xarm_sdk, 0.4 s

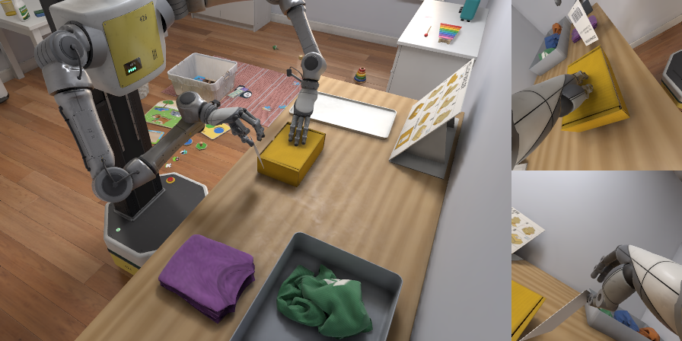R 591 -45 967, 77 -1 -64, 64 -1 77, 32, tips 14 25 134, 26 74 135, 7 74 135, -11 44 71. L 615 251 831, -2 10 -99, -23 97 10, 39, tips 30 -105 101, 29 -154 104, 5 -165 111, -19 -156 106. Base. Camera 1016 -789 1633, -36 64 -68, 87 49 0
right.set_servo_cartesian([590.8, -45.3, 967.3, 130.1, 0.0, 89.1])
right.set_gripper_position(264)
right.move_thumb(14.4, 25.4, 134.0)
right.move_index(25.6, 73.5, 135.2)
right.move_middle(6.8, 74.1, 135.1)
right.move_ring(-10.7, 43.8, 71.1)
left.set_servo_cartesian([615.3, 251.4, 831.4, 174.1, 0.1, -166.6])
left.set_gripper_position(319)
left.move_thumb(30.5, -104.7, 101.0)
left.move_index(29.2, -154.4, 104.3)
left.move_middle(5.2, -165.2, 110.9)
left.move_ring(-19.1, -156.3, 105.5)
base.move(0.0, 0.0, 0.0)

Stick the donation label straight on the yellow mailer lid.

right.set_servo_cartesian([590.9, -45.2, 965.3, 130.0, 0.0, 89.0])
right.set_gripper_position(275)
right.move_thumb(14.4, 24.8, 134.1)
right.move_index(25.4, 73.2, 135.2)
right.move_ring(-10.8, 43.9, 70.9)
left.set_servo_cartesian([615.4, 252.3, 826.8, 171.9, -0.3, -166.2])
left.set_gripper_position(293)
left.move_thumb(30.4, -104.5, 101.6)
left.move_index(29.6, -154.8, 104.8)
left.move_middle(1.1, -158.4, 116.5)
left.move_ring(-19.3, -157.0, 104.8)
